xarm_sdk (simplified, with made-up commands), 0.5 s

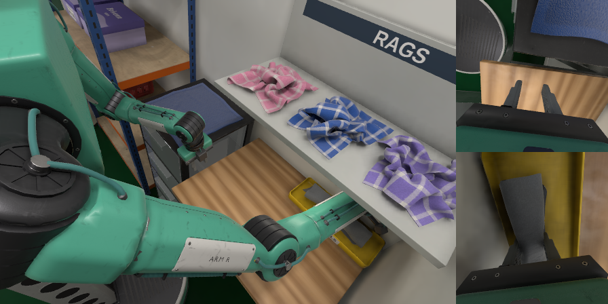R 780 -338 830, 20 4 -98, -96 -19 -21, 39. L 409 56 881, 17 3 -99, 97 19 17, 40. Base. Camera 187 -430 1575, 38 54 -76, 87 -48 9
right.set_servo_cartesian([779.9, -338.3, 830.2, -168.0, 0.0, -78.8])
right.set_gripper_position(301)
left.set_servo_cartesian([408.7, 56.1, 881.1, 170.3, -0.1, 101.2])
left.set_gripper_position(308)
base.move(0.0, 0.0, 0.0)

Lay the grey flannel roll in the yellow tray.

right.set_servo_cartesian([777.3, -339.1, 836.0, -168.8, 0.2, -78.8])
right.set_gripper_position(436)
left.set_servo_cartesian([409.1, 55.7, 881.1, 170.3, -0.1, 101.2])
base.move(0.0, -0.1, 0.0)
